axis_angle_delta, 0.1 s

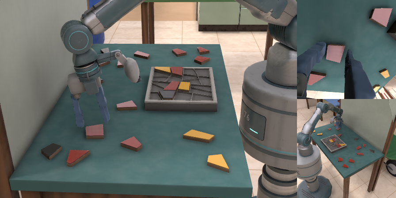R 668 11 42, -20 4 -98, -96 20 21, 57. Base. Camera 870 1006 604, -29 -85 -45, -94 33 -2

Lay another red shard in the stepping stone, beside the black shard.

position: 0.2 0.0 -0.3; rotation: 0.15 -0.97 -0.17 0.6
base: 0.0 0.0 0.0
